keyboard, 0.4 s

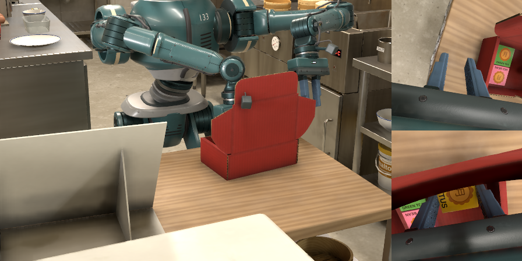R 113 621 1476, 10 98 -18, -88 0 -48, 55. L 319 544 1624, 9 90 -42, -87 -14 -48, 27. Base. Camera 680, 0 36 93, 100 0 0

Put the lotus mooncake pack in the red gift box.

R> d1 f30 s1 z10
